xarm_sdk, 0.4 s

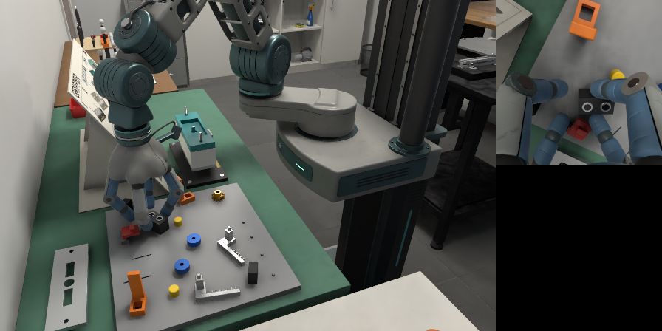R 522 121 892, 0 0 -100, 21 98 1, 44, tips 0 -32 158, 32 0 157, 0 32 157, -32 0 157. Base. Camera 545 741 1359, -30 -80 -53, -93 36 -1
arm.set_servo_cartesian([521.9, 121.4, 892.0, 179.7, 0.1, 167.7])
arm.set_gripper_position(235)
arm.move_thumb(0.0, -31.6, 157.6)
arm.move_index(31.5, 0.0, 157.4)
arm.move_middle(0.0, 31.6, 157.4)
arm.move_ring(-31.7, 0.0, 157.4)
base.move(0.0, 0.0, 0.0)

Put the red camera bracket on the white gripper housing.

arm.set_servo_cartesian([521.9, 121.3, 889.6, 179.7, 0.1, 167.7])
arm.set_gripper_position(193)
arm.move_thumb(0.0, -24.3, 157.3)
arm.move_index(31.0, 0.0, 157.7)
arm.move_middle(0.0, 31.0, 157.6)
arm.move_ring(-24.7, 0.0, 157.3)
base.move(0.1, 0.0, 0.0)
